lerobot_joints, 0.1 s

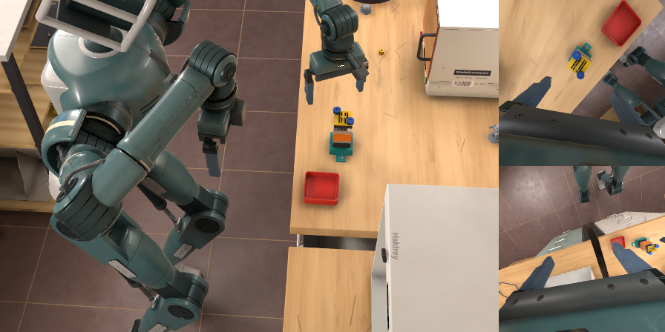R joints 148 49 -105 108 -45 106 -119, 320 -207 372, 0 0 -100, 0 100 0, 110. L joints 124 28 -125 92 -59 74 -11, 488 145 169, 0 0 -100, -88 -48 0, 110. Torso joints 375. Base. Camera 586 -1044 1448, -15 59 -79, 98 20 -4
{"right_j1.pos": 148.4, "right_j2.pos": 48.7, "right_j3.pos": -105.4, "right_j4.pos": 108.4, "right_j5.pos": -44.6, "right_j6.pos": 105.8, "right_j7.pos": -118.9, "right_grip.pos": 100, "left_j1.pos": 124.4, "left_j2.pos": 27.6, "left_j3.pos": -125.2, "left_j4.pos": 92.0, "left_j5.pos": -59.1, "left_j6.pos": 73.9, "left_j7.pos": -11.0, "left_grip.pos": 100, "t1.pos": 375.2, "forward.pos": 0.0, "left.pos": 0.0, "turn_left.pos": 0.0}

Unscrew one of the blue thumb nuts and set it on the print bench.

{"right_j1.pos": 148.4, "right_j2.pos": 48.7, "right_j3.pos": -105.4, "right_j4.pos": 108.4, "right_j5.pos": -44.6, "right_j6.pos": 105.8, "right_j7.pos": -118.9, "right_grip.pos": 100, "left_j1.pos": 123.4, "left_j2.pos": 27.2, "left_j3.pos": -125.4, "left_j4.pos": 91.8, "left_j5.pos": -59.7, "left_j6.pos": 73.0, "left_j7.pos": -10.9, "left_grip.pos": 64, "t1.pos": 375.2, "forward.pos": -0.2, "left.pos": 0.0, "turn_left.pos": 0.0}
